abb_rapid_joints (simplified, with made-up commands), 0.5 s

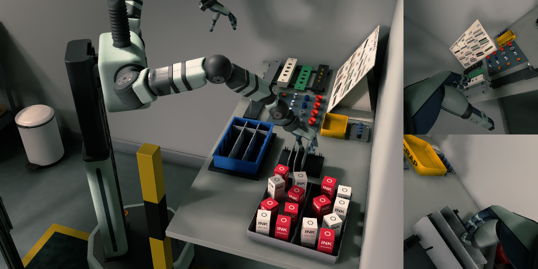R joints 113 18 19 73 25 4 -7, 670 -297 71, 7 -1 -100, 94 -34 7, 10, tips 12 28 104, 17 51 105, 4 51 106, -11 51 102. L joints 170 36 34 117 51 -19 -19, 469 227 344, 0 0 -100, -100 0 0, 81, tips 13 10 103, 18 -89 104, 3 -89 105, -11 -90 102. Torso joints 763. Base. Camera 114 -1518 1076, 11 80 -58, 99 -16 -3
T_ROB_R: MoveAbsJ [113.4,17.9,19.0,73.0,24.7,3.6,-6.7], v10, fine, tool0;
T_ROB_R: g_MoveTo 10.0;
T_ROB_R: Set_thumb [12.2,28.5,104.0];
T_ROB_R: Set_index [17.0,51.1,104.9];
T_ROB_R: Set_middle [3.5,51.1,105.6];
T_ROB_R: Set_ring [-10.8,51.1,102.3];
T_ROB_L: MoveAbsJ [170.0,35.8,34.3,117.2,51.5,-18.5,-19.2], v10, fine, tool0;
T_ROB_L: g_MoveTo 80.6;
T_ROB_L: Set_thumb [12.6,10.3,103.3];
T_ROB_L: Set_index [17.7,-89.0,104.3];
T_ROB_L: Set_middle [3.4,-89.5,105.3];
T_ROB_L: Set_ring [-10.6,-90.1,102.1];
Set_torso [762.5];
Set_base [0.0,0.0,0.0];

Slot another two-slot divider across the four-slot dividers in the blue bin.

T_ROB_R: MoveAbsJ [112.2,17.8,18.9,72.5,24.2,4.2,-6.6], v20, fine, tool0;
T_ROB_R: g_MoveTo 8.0;
T_ROB_R: Set_thumb [12.3,30.5,104.5];
T_ROB_R: Set_index [17.5,49.1,105.4];
T_ROB_R: Set_middle [3.5,47.1,105.6];
T_ROB_R: Set_ring [-10.9,47.1,102.3];
Set_base [-0.1,0.1,0.0];
